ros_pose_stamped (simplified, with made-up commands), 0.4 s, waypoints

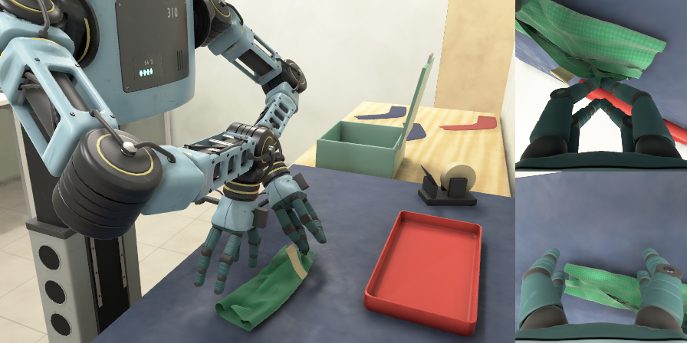R 289 -73 40, -8 -19 -98, 0 98 -19, 112, tips 19 -64 131, 19 64 131, -19 64 131, -19 -65 131. L 393 65 52, 67 -34 -66, 0 89 -45, 0, tips 19 6 129, 19 -7 131, -19 -5 132, -19 4 132. Base. Camera 623 -688 485, -39 85 -35, 91 42 1
right_pose: {position: {x: 0.2888, y: -0.0728, z: 0.0399}, orientation: {x: -0.003, y: -0.995, z: 0.095, w: 0.042}}
right_gripper: {position: 0.1117}
right_thumb: {thumb_x: 0.0189, thumb_y: -0.0644, thumb_z: 0.1311}
right_index: {index_x: 0.0186, index_y: 0.0639, index_z: 0.1310}
right_middle: {middle_x: -0.0186, middle_y: 0.0640, middle_z: 0.1312}
right_ring: {ring_x: -0.0186, ring_y: -0.0646, ring_z: 0.1312}
left_pose: {position: {x: 0.3934, y: 0.0654, z: 0.0515}, orientation: {x: -0.082, y: 0.908, z: -0.219, w: 0.348}}
left_gripper: {position: 0.0000}
left_thumb: {thumb_x: 0.0186, thumb_y: 0.0061, thumb_z: 0.1291}
left_index: {index_x: 0.0186, index_y: -0.0071, index_z: 0.1310}
left_middle: {middle_x: -0.0186, middle_y: -0.0053, middle_z: 0.1318}
left_ring: {ring_x: -0.0186, ring_y: 0.0036, ring_z: 0.1321}
base: {forward: 0.0000, left: 0.0000, turn_left: 0.000}

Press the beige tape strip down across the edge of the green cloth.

right_pose: {position: {x: 0.3042, y: -0.0732, z: 0.0304}, orientation: {x: -0.003, y: -0.994, z: 0.095, w: 0.043}}
right_thumb: {thumb_x: 0.0188, thumb_y: -0.0636, thumb_z: 0.1307}
right_index: {index_x: 0.0186, index_y: 0.0643, index_z: 0.1309}
right_middle: {middle_x: -0.0186, middle_y: 0.0635, middle_z: 0.1311}
right_ring: {ring_x: -0.0186, ring_y: -0.0645, ring_z: 0.1313}
left_pose: {position: {x: 0.3935, y: 0.0651, z: 0.0515}, orientation: {x: -0.082, y: 0.908, z: -0.219, w: 0.348}}
left_thumb: {thumb_x: 0.0182, thumb_y: -0.0218, thumb_z: 0.1098}
left_index: {index_x: 0.0186, index_y: 0.0355, index_z: 0.0927}
left_middle: {middle_x: -0.0186, middle_y: 0.0383, middle_z: 0.0898}
left_ring: {ring_x: -0.0186, ring_y: -0.0414, ring_z: 0.0877}
base: {forward: -0.0001, left: 0.0001, turn_left: 0.000}
